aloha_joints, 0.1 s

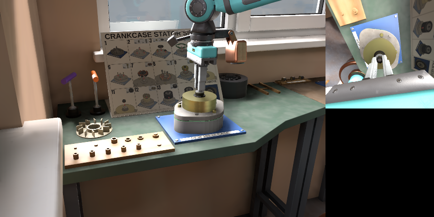R joints 18 1 106 0 73 138, 627 -180 134, 0 0 -100, 42 -91 0, 16. Base. Camera 611 691 396, 14 -92 -36, -99 -14 -1
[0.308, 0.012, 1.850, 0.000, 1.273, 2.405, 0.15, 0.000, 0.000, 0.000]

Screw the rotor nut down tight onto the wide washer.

[0.308, 0.013, 1.852, -0.001, 1.272, 2.858, 0.00, 0.000, 0.000, 0.000]
